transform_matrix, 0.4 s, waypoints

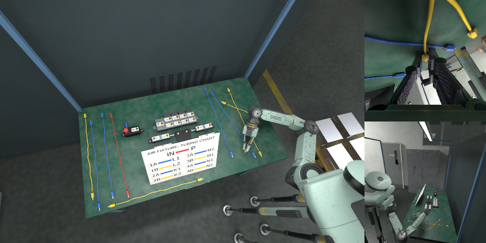R 498 128 23, -68 27 -68, -64 -68 37, 12. Base. Camera 277 730 1189, 39 -18 -90, -27 -96 8
matrix: 0.358 -0.636 -0.683 0.498 -0.684 -0.677 0.272 0.128 -0.636 0.370 -0.678 0.023; gripper: 0.012
base: 0.000 0.000 0.000

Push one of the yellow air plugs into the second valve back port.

matrix: 0.360 -0.634 -0.684 0.497 -0.687 -0.676 0.266 0.128 -0.631 0.374 -0.679 0.030; gripper: 0.000
